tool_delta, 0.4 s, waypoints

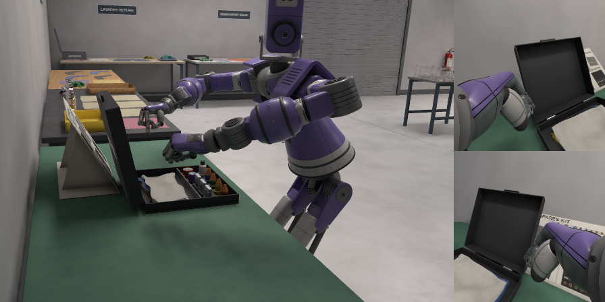R -279 385 1604, -12 80 -59, -80 -43 -42, 0, tips 21 44 80, 17 47 124, 6 43 74, -10 40 66. L -148 385 1248, -48 80 37, 88 43 20, 0, tips 21 -44 80, 18 -47 124, 6 -44 74, -10 -40 66. Base. Camera 556, 1 27 96, 100 -3 0

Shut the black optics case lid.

R475518459493524506500t500500500i500502500m500500500r500500500 L476483459508524494500t500500500i500499500m500500500r500500500 B500500500
